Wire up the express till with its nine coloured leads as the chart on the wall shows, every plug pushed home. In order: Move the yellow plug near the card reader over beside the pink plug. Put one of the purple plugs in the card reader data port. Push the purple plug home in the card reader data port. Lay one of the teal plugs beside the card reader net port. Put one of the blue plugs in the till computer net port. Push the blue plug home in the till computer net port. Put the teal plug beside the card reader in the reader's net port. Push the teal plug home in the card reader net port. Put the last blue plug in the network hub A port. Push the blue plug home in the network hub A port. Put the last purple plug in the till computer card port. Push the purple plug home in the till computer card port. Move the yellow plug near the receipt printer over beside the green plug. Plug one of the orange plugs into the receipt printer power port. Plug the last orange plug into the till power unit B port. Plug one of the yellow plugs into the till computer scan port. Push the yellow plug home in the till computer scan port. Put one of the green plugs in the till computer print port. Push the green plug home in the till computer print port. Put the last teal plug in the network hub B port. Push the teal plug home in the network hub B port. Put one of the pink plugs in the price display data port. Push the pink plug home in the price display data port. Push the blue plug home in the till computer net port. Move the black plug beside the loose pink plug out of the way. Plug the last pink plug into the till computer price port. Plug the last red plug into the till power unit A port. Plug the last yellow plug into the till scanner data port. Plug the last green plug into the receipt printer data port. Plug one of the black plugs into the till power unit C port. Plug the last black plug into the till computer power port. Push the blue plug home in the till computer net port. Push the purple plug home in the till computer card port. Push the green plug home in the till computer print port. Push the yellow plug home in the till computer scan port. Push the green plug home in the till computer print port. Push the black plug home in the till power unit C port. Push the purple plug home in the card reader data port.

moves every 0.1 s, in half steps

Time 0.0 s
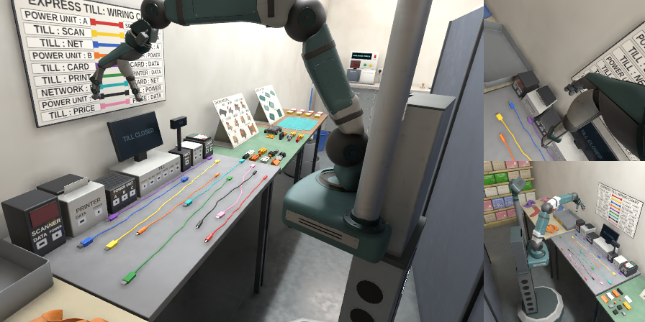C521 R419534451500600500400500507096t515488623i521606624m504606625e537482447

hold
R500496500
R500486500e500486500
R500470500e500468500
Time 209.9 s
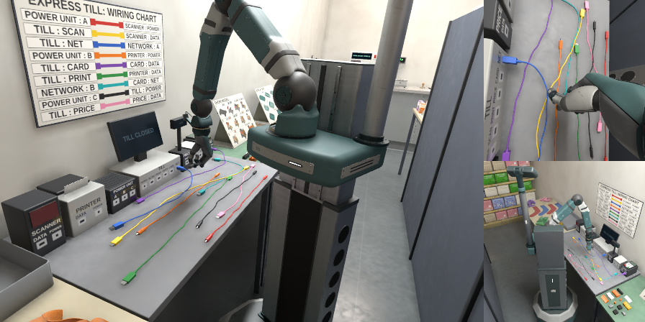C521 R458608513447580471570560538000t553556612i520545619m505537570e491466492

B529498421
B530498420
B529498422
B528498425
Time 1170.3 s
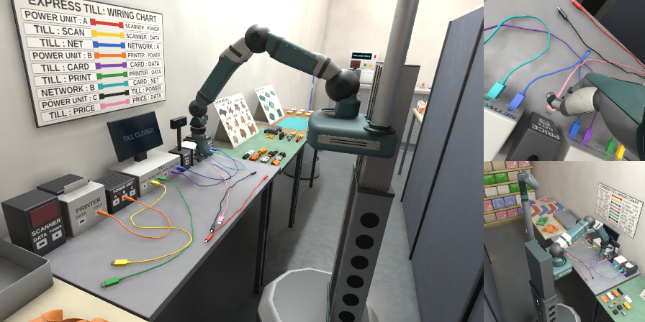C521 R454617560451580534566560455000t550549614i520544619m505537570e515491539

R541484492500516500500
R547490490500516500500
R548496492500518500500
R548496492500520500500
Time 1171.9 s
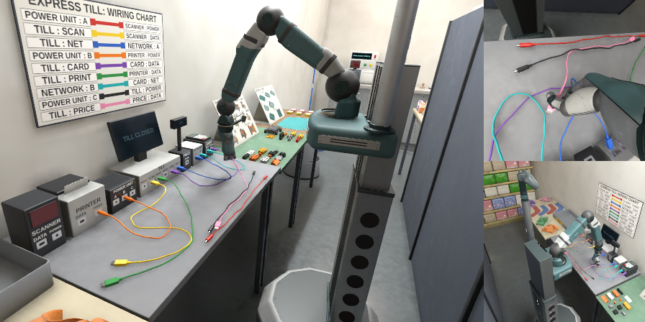C521 R490615562489580559514560421000t550549614i520544619m505537570e524476541

R532508511500534500500
R532512513500534500500
R531516515500532500500
R531520515500532500500
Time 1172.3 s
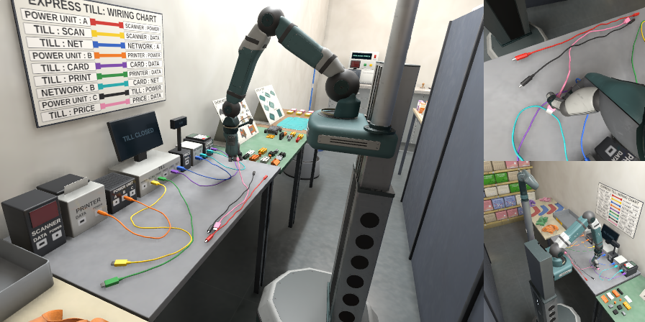C521 R497617564504580560494560420000t550549614i520544619m505537570e525477544

R531520517500532500500
R531520517500532500500
R531520517500532500500
R529518516500530500500
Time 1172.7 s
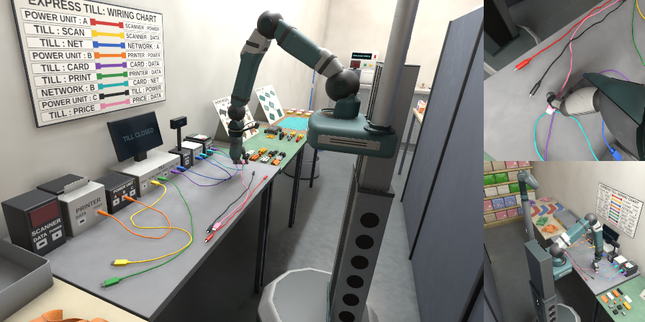C521 R505622568519580557475560424000t550549614i520544619m505537570e525479549

R524514513500524500500
R514508507500514500500
R505504503
hold
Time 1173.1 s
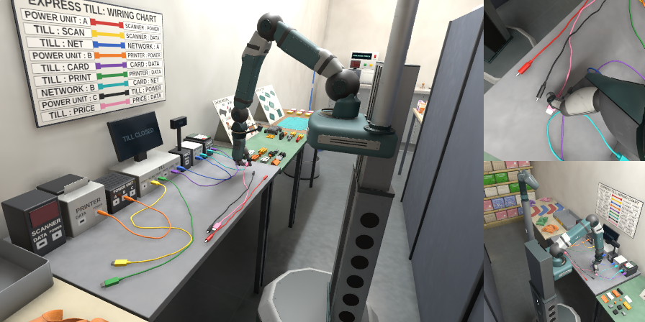C521 R508624570525580555466560428000t550549614i520544619m505537570e525481552

R500500500500500500500
R502500500500500498500
R512508497497492495500
R521518495495486489500
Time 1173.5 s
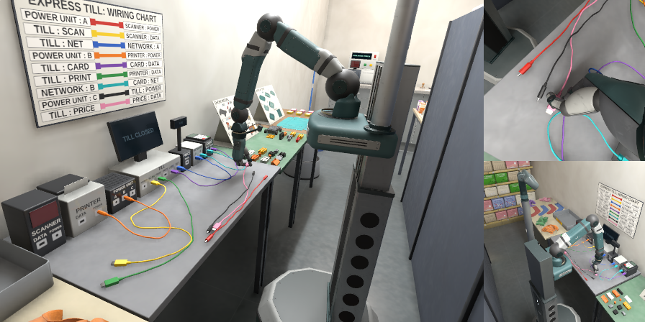C521 R508624570526580554467560427000t550549614i520544619m505537570e525481552

R529522491492482485500
R527522491492482485500
R521520493493486489500
R512518497497492495500
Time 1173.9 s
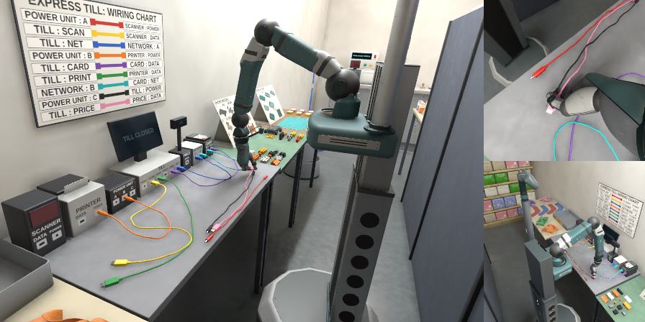C521 R514629568526580553483558421000t550549614i520544619m505537570e523486553

R506510499498496499500
hold
hold
R500504500500500500500t496505500i501501501
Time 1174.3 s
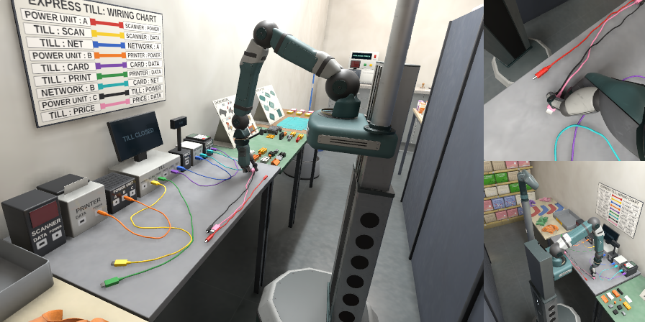C521 R515631567526581553486557419000t550549614i520544619m505537570e522487554

R500506500
R500508500i500501500
R500508500t497502500
R500510502i500502501
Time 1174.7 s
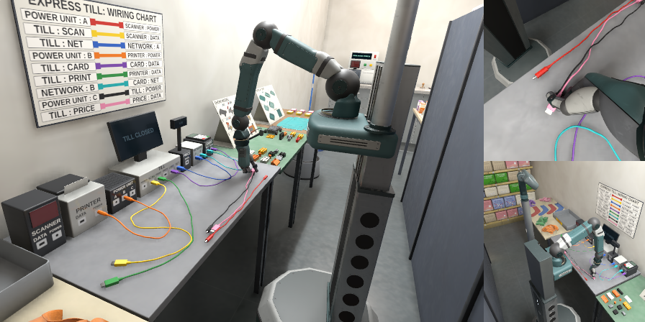C521 R515632567526581553486557419000t550550614i520543618m505537570e522488554

R500512502
hold
hold
hold
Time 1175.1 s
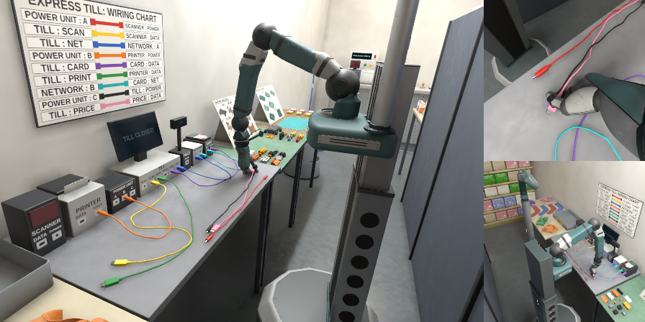C521 R515633567526581553486557419000t551549614i520544619m505537570e521489554

hold
R500498500
R500492500
R500488500
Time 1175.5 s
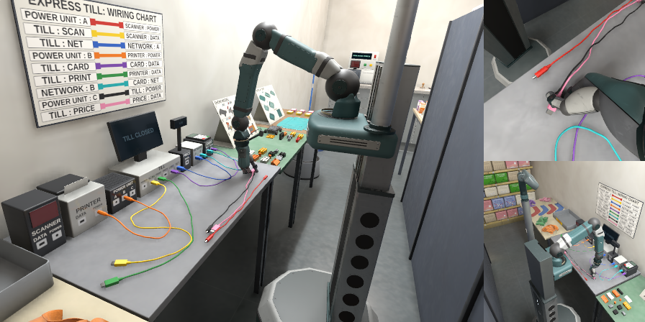C521 R515632567526581553486557419000t551550614i520546620m505537570e522488554

R500486500i500498499
R500486500
R500486500
hold
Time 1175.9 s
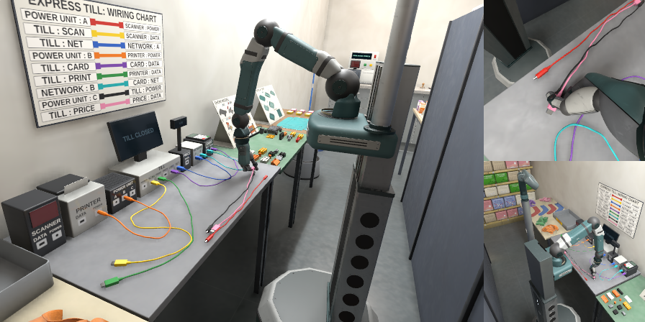C521 R515629568526581553486557419000t551550614i520546620m505537570e523485553

hold
R500500500
hold
hold
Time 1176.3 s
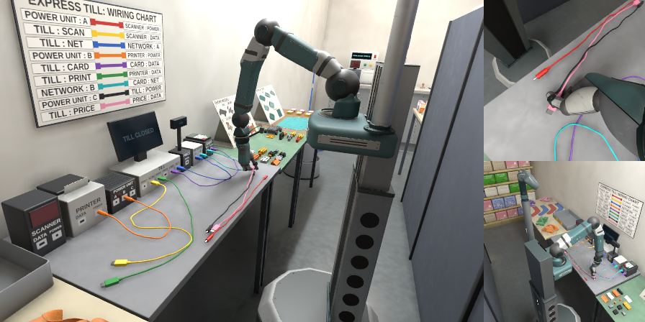C521 R515629568526581553486557419000t551550614i520546620m505537570e523485553

Rt495502500
hold
hold
hold
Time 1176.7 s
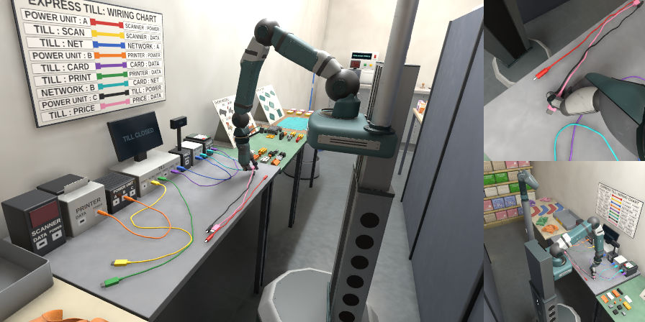C521 R515629568526581553486557419000t550550614i520546620m505537570e523485553

hold
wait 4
R491482496503504505500
R482462492507506513500
R473452490508500516500
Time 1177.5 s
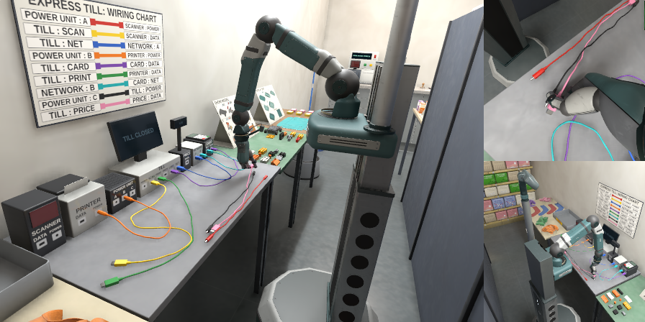C521 R513625567524580555482559421000t550550614i520546620m505537570e525481551

R464454488506492515500
R455460486504478509500
R450468488501464506500
R447476486500456502500
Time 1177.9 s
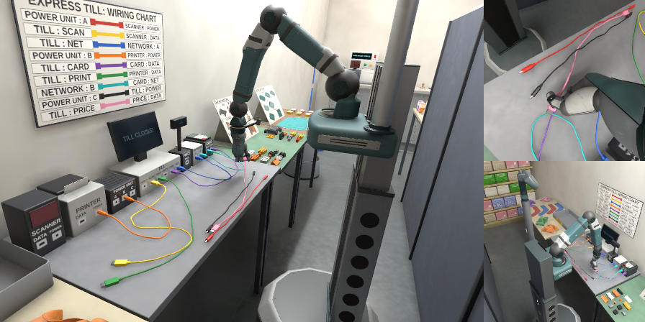C521 R503616564508580560489560421000t550550614i520546620m505537570e527474545

R447482486500454500500
R445490485500452500500
R444494483500452500500
R446498483500452500500
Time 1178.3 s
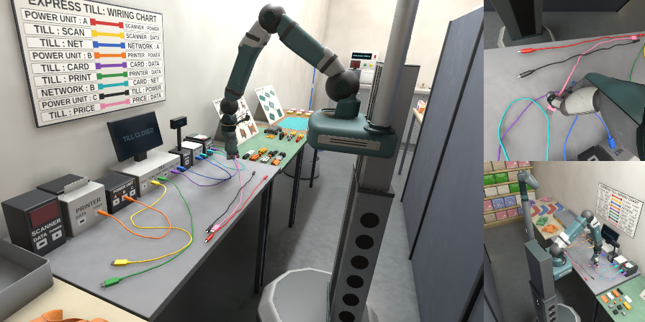C521 R492614562490580559514560421000t550550614i520546620m505537570e525475540

R447500484500452500500
R445502485500452500500
R443504485500452500500
R437506489500452502500
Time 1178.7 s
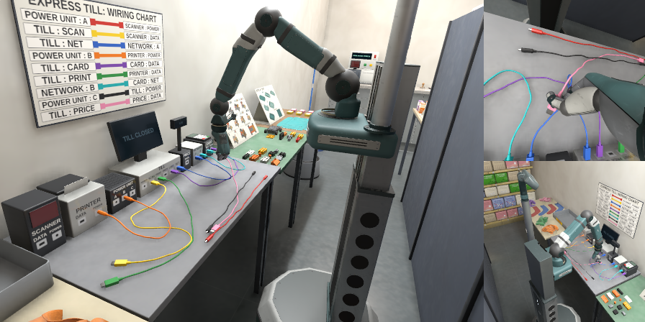C521 R480614558470580552541560431000t550550614i520546620m505537570e522478537

R433510494500454502500
R432514499500458500500
R433516502500464500500
R434516508500474500500
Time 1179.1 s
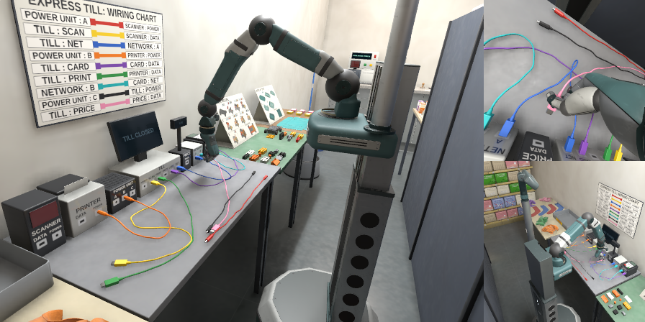C521 R463617556454580538562560450000t550550613i520546620m505537570e517485537

R439518513500484502500
R450524515500490502500
R460530514500494500500
R470530512
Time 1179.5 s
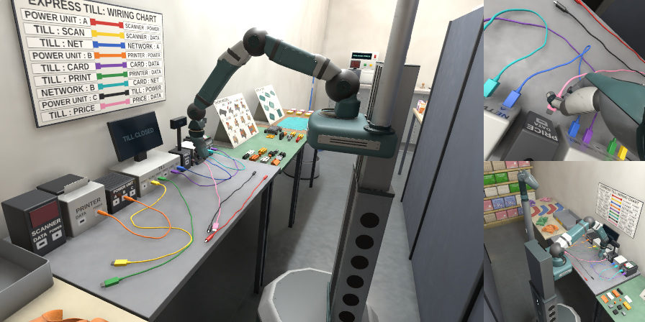C521 R451622559450580533567560456000t550550613i520546620m505537570e512496538

R481528507
R493518504500500502500
hold
R500500500
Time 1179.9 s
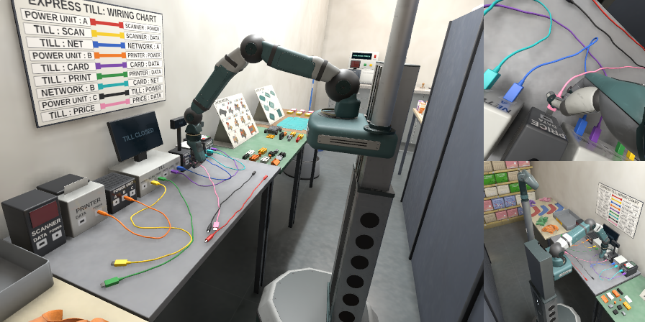C521 R449626560450580533567560456000t550550613i520546620m505537570e511500539

hold
hold
hold
hold
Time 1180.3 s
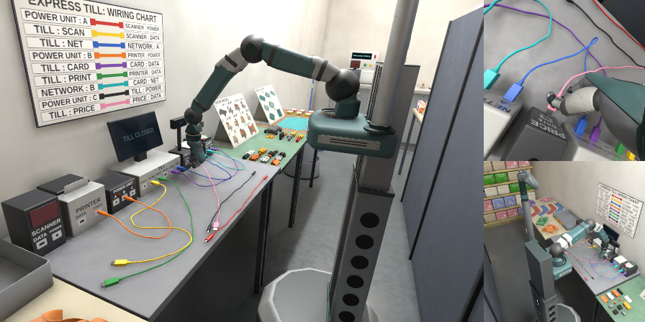C521 R449626560450580533566560456000t550550613i520546620m505537570e511500539

hold
Ri500500499
Ri500499499
hold
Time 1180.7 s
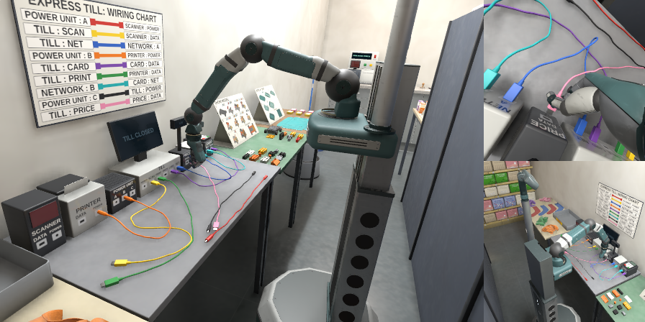C521 R449626560450580533566560456000t550550613i520546620m505537570e511500539

Ri500498498
Ri500497498
hold
hold
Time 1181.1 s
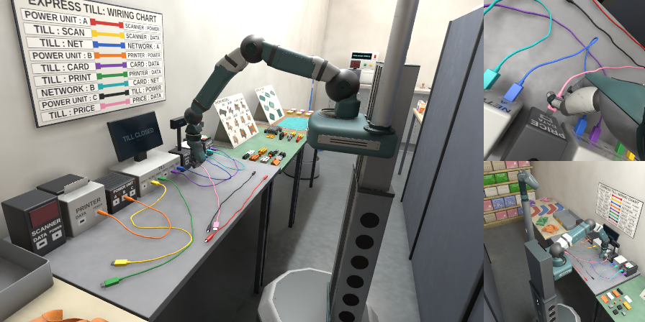C521 R449626560450580533566560456000t550550613i521545619m505537570e511500539

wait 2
Ri499497498
Ri499495497
Ri499494496
Ri500493496
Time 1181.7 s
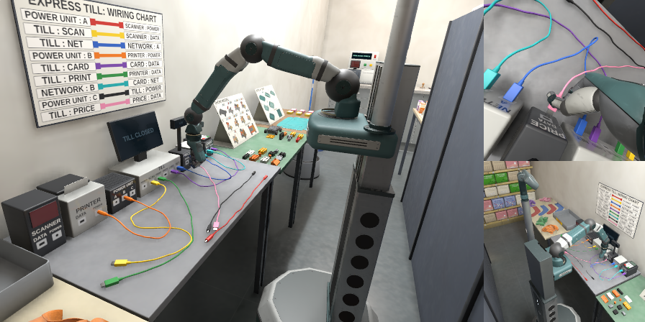C521 R449626560450580533566560456000t550551613i519543618m505537570e511500539

hold
Ri500497499
hold
hold
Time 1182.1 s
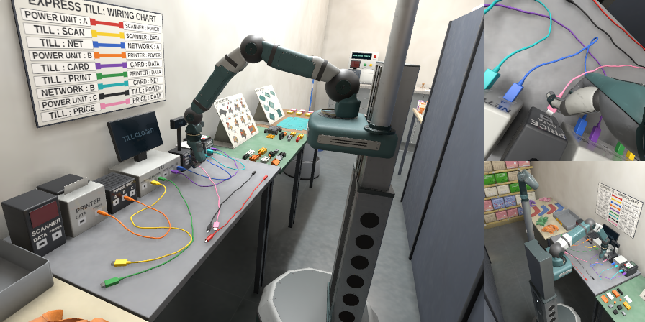C521 R449626560450580533566560456000t550550613i519540616m505537570e511500539

hold
R500500500499494496500
R500500500498490492500
R499500502498490492500
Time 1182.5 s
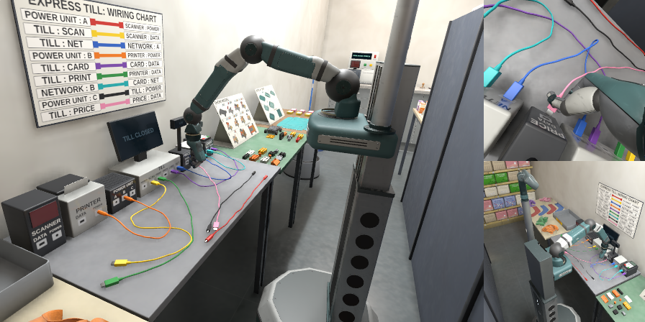C521 R449626560451581531570558458000t550551613i519540616m505537570e511501539

R499500502498490492500
R499500502498490492500
R498500500498492492500
R498500500498492492500
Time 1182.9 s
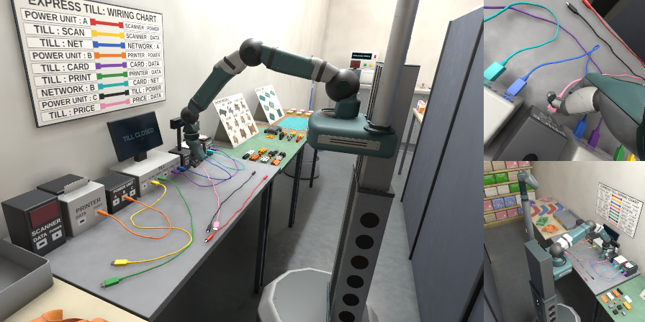C521 R448626560453585526576553462000t550551613i519540616m505537570e510503539

R498500500498492492500
R497500503499494494500
R495500503
R494502501
